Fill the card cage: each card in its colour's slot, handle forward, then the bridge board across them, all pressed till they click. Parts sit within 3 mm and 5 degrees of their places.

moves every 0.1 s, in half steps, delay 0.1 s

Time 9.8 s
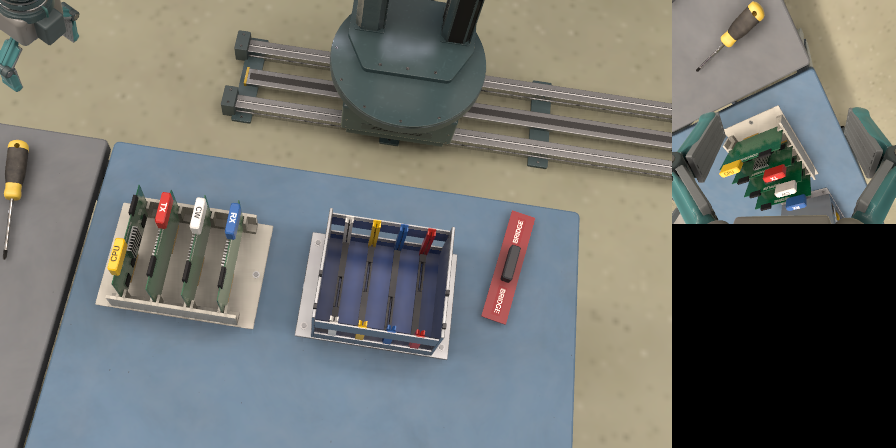C568 R407729405487599498557509582096e432680423

hold
B500504500
B500515500
B500530500
B500544500
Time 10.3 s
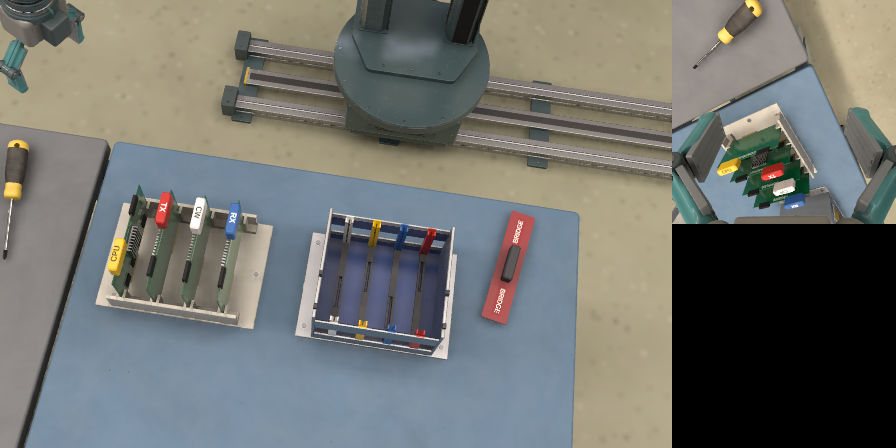C568 R410730405487599498557509582096e434680422

B500553500
B501557500
B501557500
B500552500
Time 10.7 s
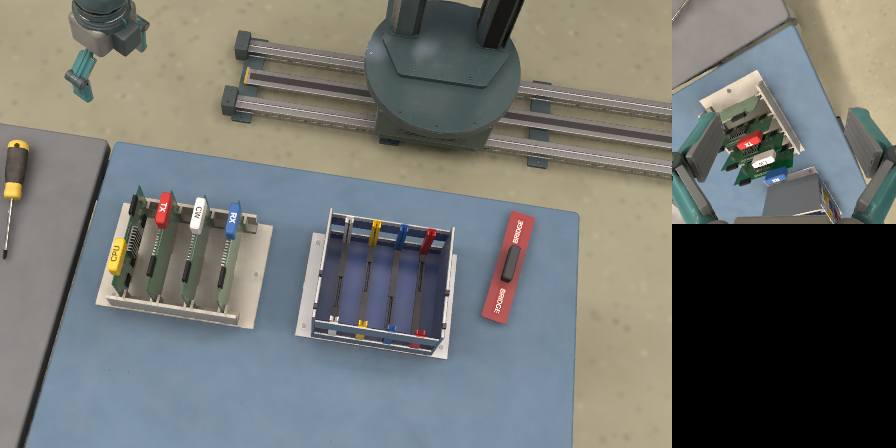C568 R434729401487599498557509582096e456680419

B500542500
B500529500
B500515500
hold
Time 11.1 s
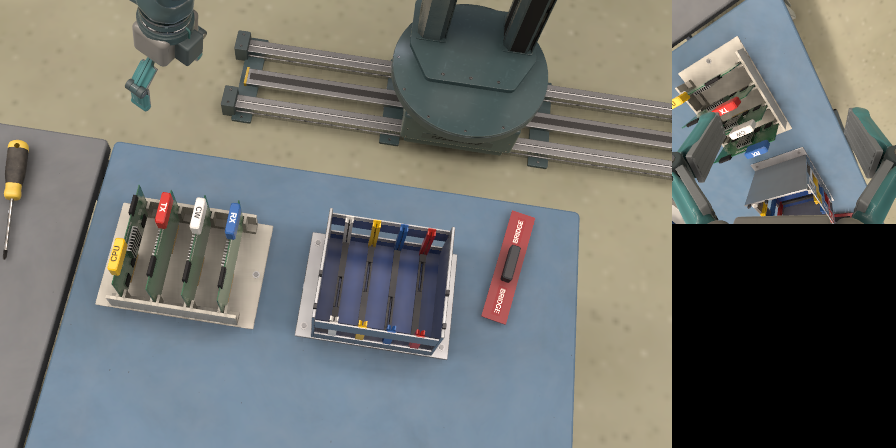C568 R451729398486599498557509582096e475680416

hold
hold
hold
hold
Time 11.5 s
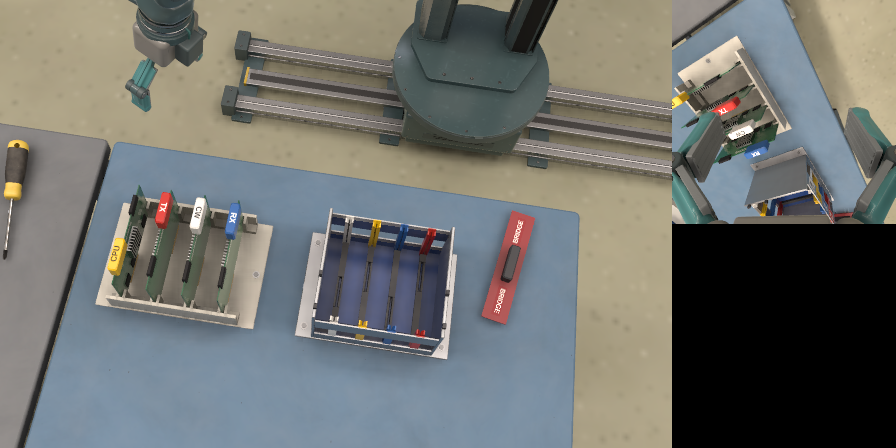C568 R450729398487599498557509582096e476680416

hold
R502500496500502500460
R509500481494516500460
R519502464489534499460
R524502454480560496500
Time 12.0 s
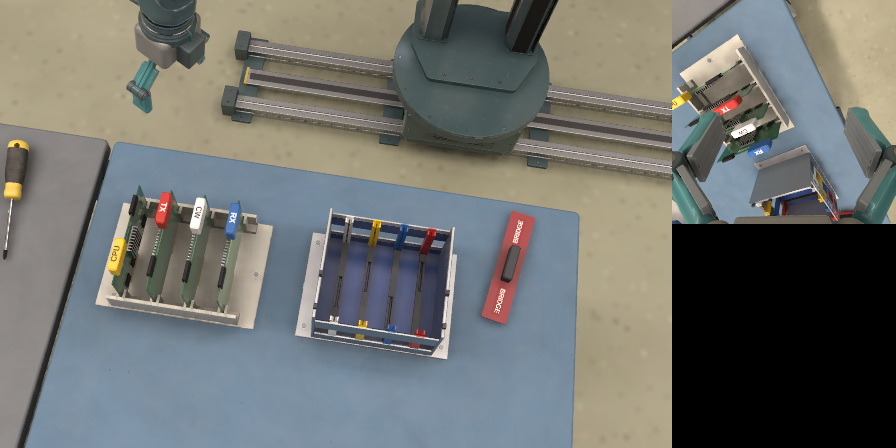C568 R451729397487599497561510579092e476680415

R525502453473580494460
R521502457469594490460
R519504461468598488500
R519504461467600484500
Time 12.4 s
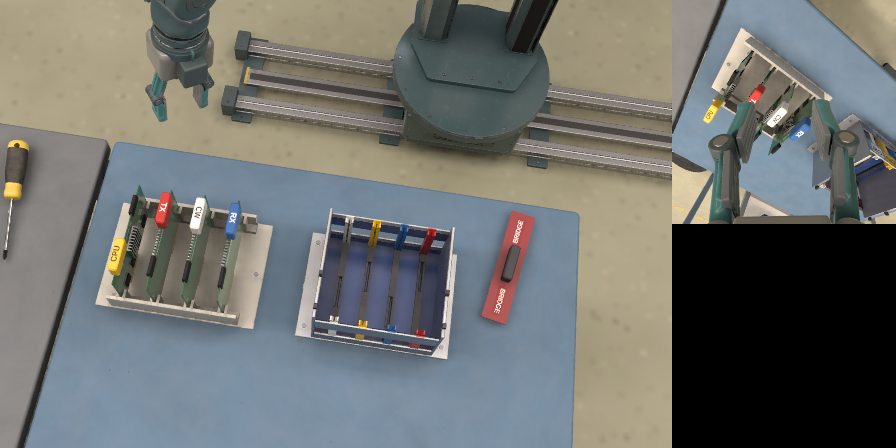C568 R455730389487598488590517541039e480681413

R520504463467600481500
R520506463467600479500
R519506461467600476500
R519508461467600473500
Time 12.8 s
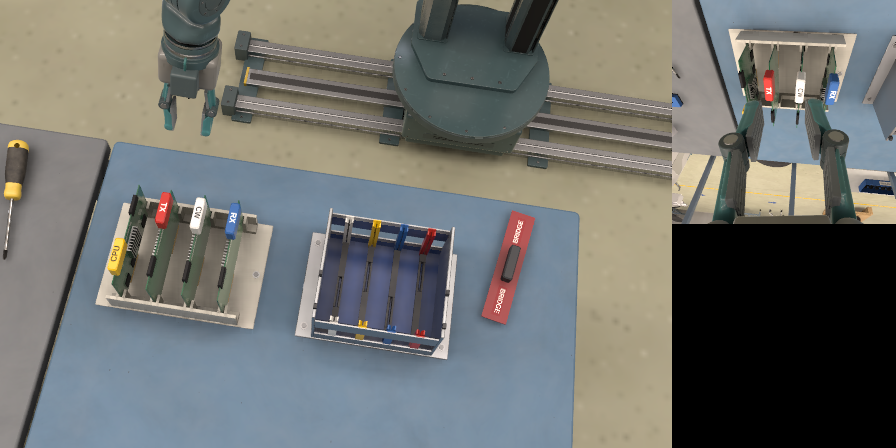C568 R459731383487596477598509481035e483682413

R517508463468598470500
R519510464468596467500
R517512465466596466500
R517512465468596462500
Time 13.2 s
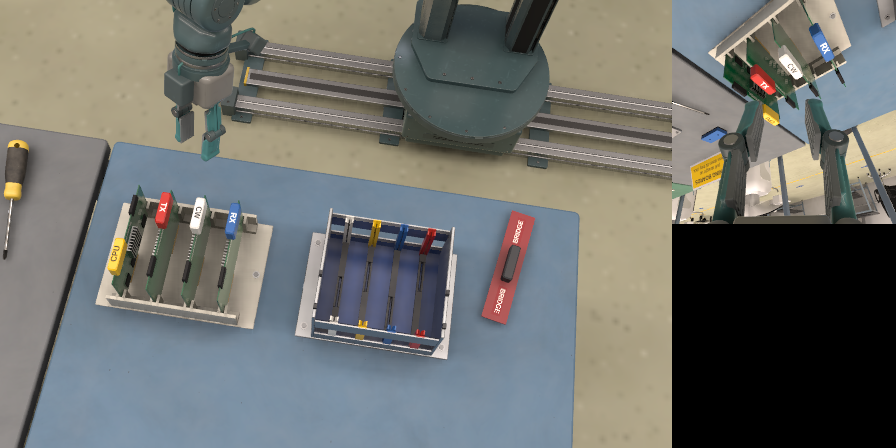C568 R462732376487593466571485431035e485685413

R517514465468594459500
R517514465468592456500
R517518465467592454500
R517520468467590452500
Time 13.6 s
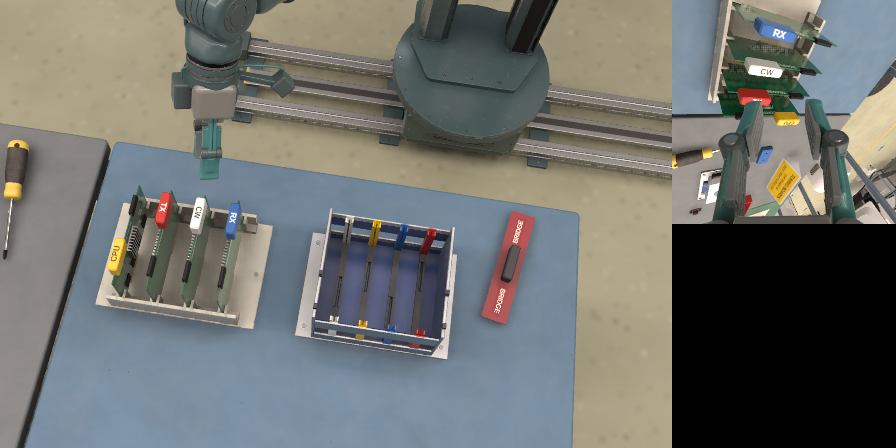C568 R465735370487589456518458411035e488690413

R516522470467588449500
R514522471469586445500
R514524471467586443500
R514528474468584440500
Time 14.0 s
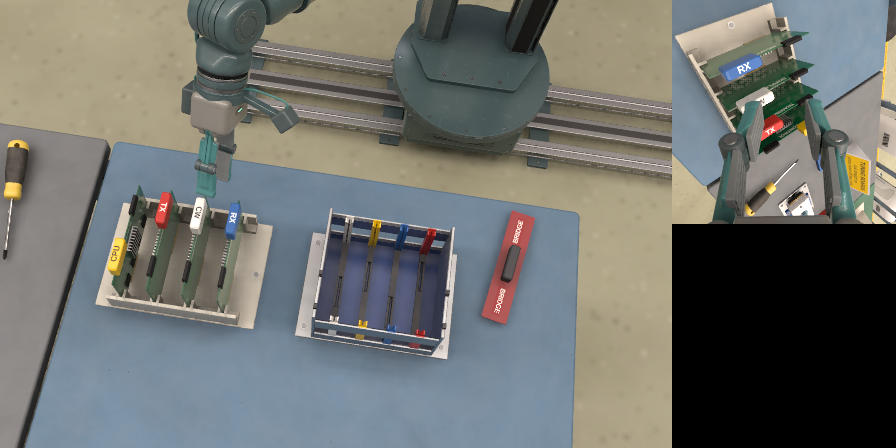C568 R467738365488583446459446426035e491696414

R513532475468582438500
R511532479468580435500
R509534481469578433500
R508538485469574431500
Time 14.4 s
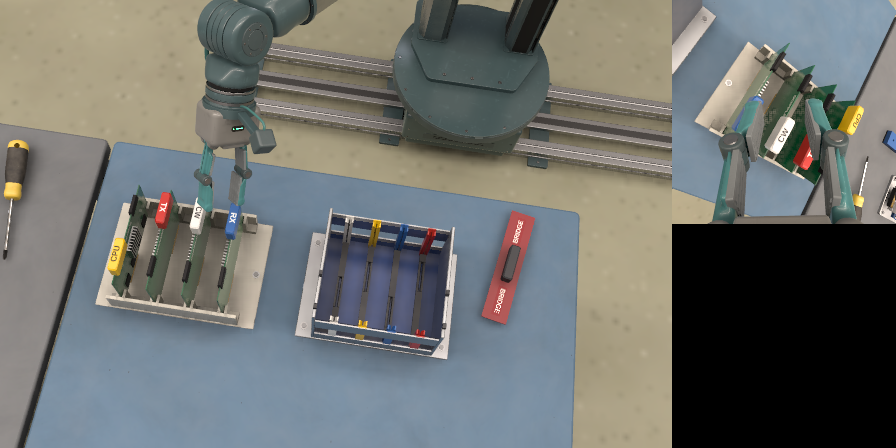C568 R470744361489576436414460467036e493704415

R506542486471570432500
R505548490476556444500
R505550493484542458500
R503536497490524474500
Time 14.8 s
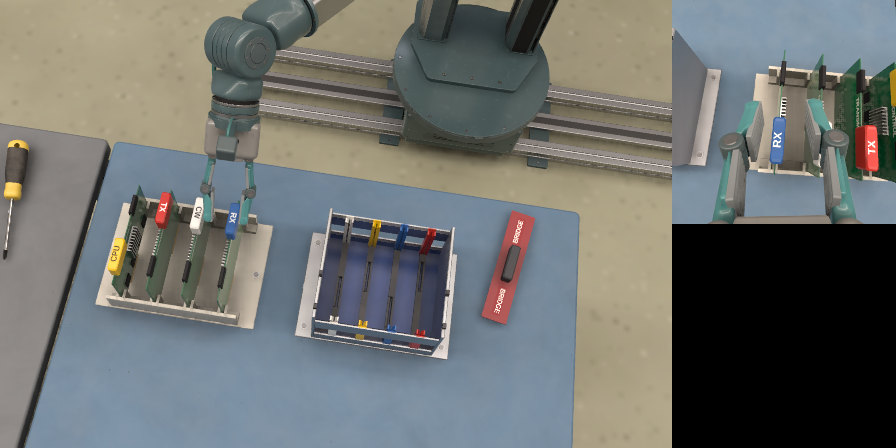C568 R471751358490569429401493508036e493713417

hold
hold
hold
hold
R500518500
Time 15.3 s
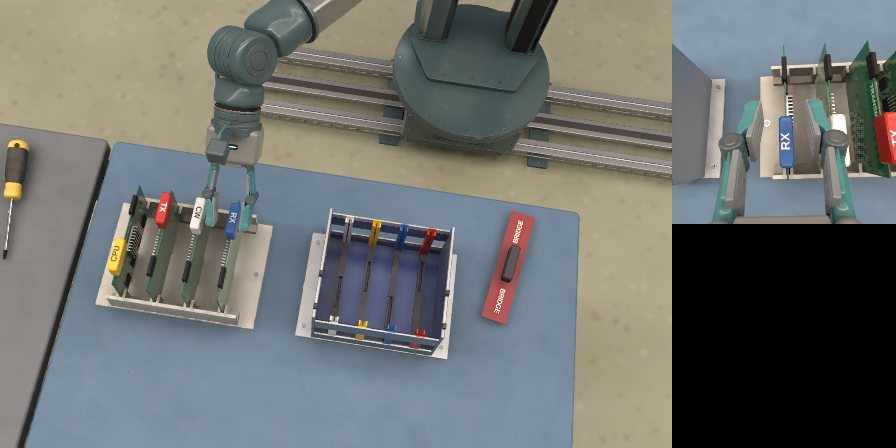C568 R471755358490568427401502515036e494718418

R500534500
R500550500
R500554500
R500546500
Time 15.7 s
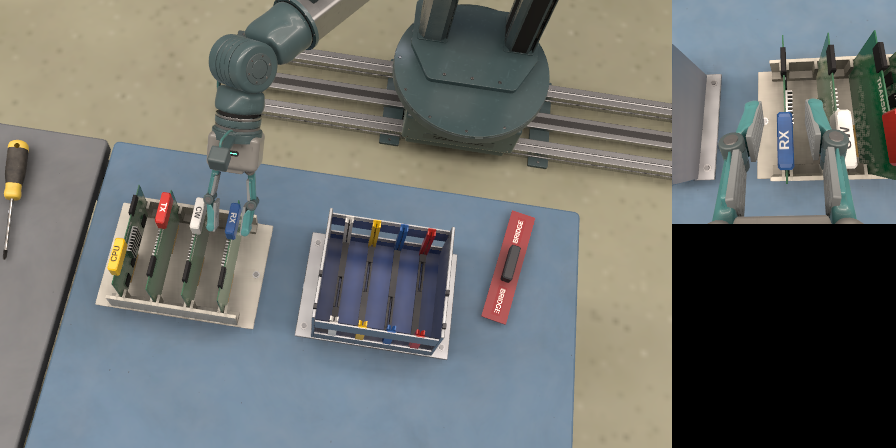C568 R471760358490568427401502515035e494722418

R500536500
R500522500
hold
hold
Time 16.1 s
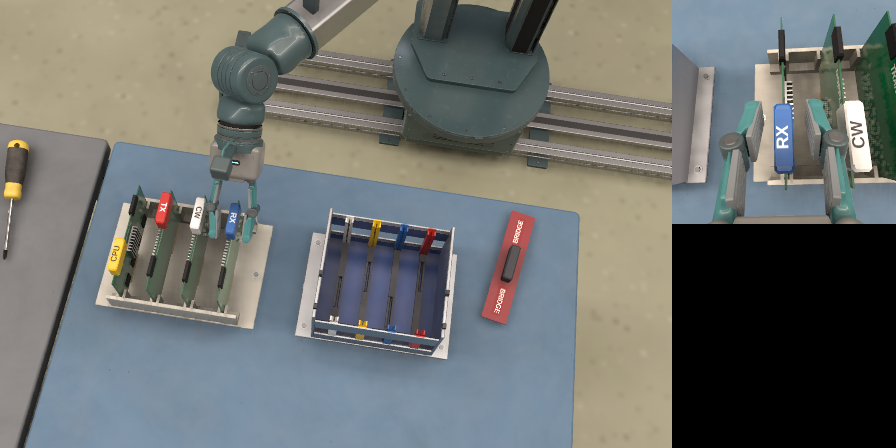C568 R471766358490568427401502515036e494728418

R500500500501500501464
hold
hold
hold
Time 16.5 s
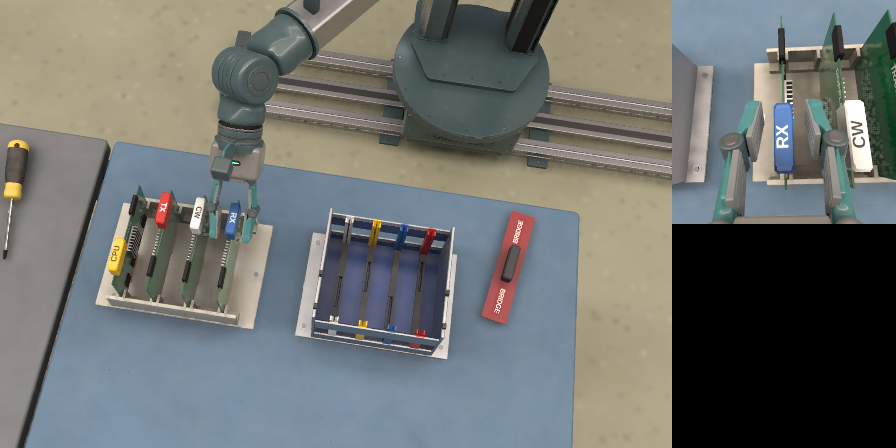C568 R471766358490568428401501515033e494729418

hold
hold
hold
hold
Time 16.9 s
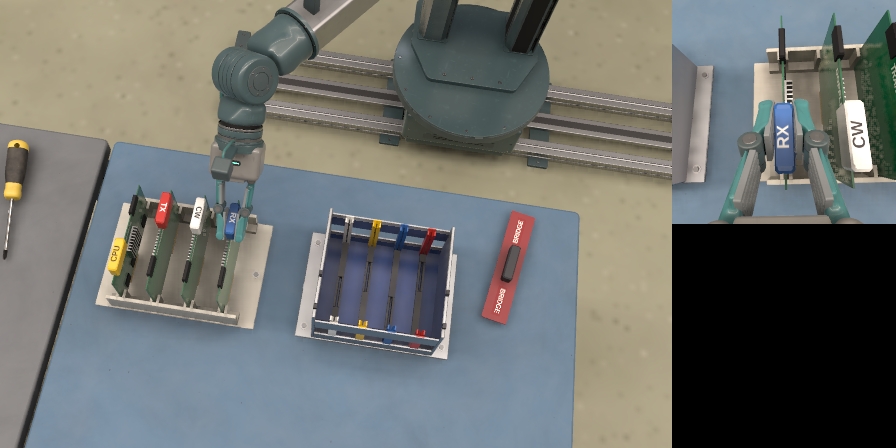C568 R471766358489568428401501515013e494729418

hold
hold
R500476500
R500450500
R501426501
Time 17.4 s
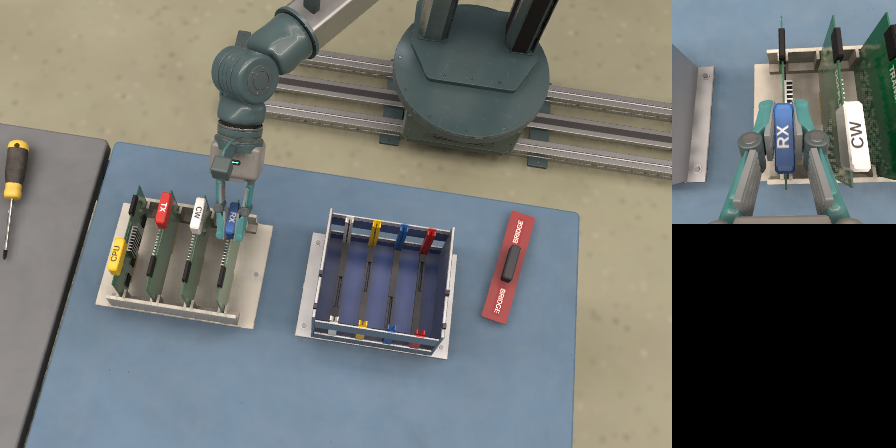C568 R471765358490568428401501515013e494728418

R503414500
R514402498
R533390495
R561394490
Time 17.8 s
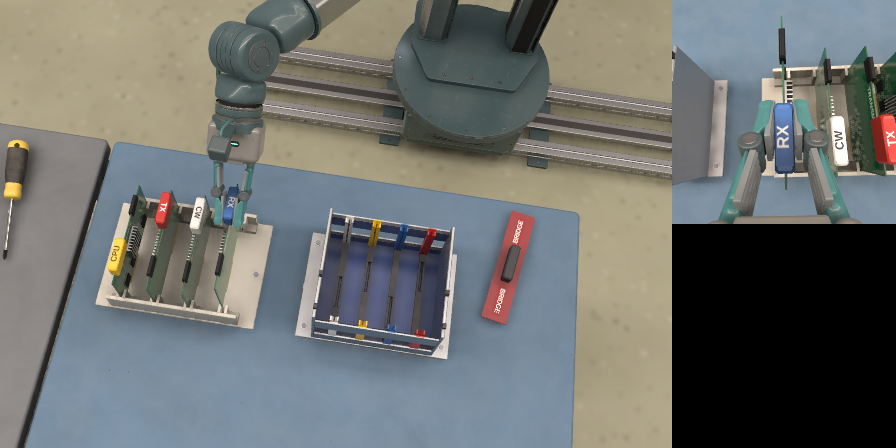C568 R472749358490568428401501515013e494716417

R590406486
R611432483
R626452481
R633472480499500501500
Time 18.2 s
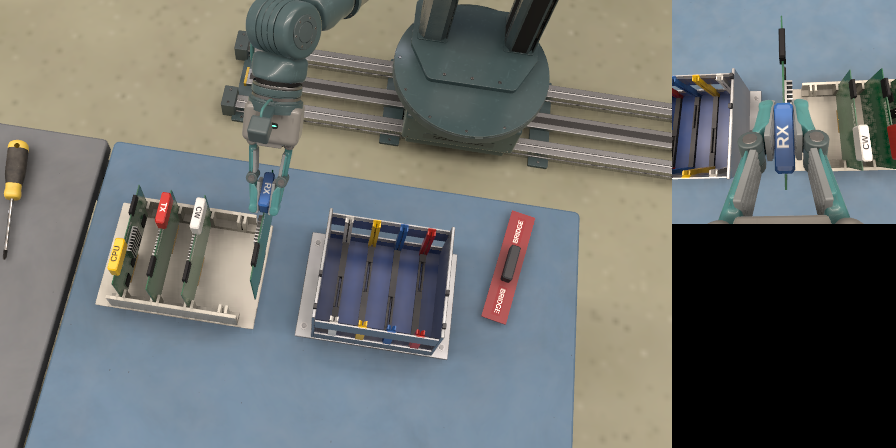C568 R487734356489568428401501515013e506702416

R637486479
R637496479
R637502479501500501500
R634514478
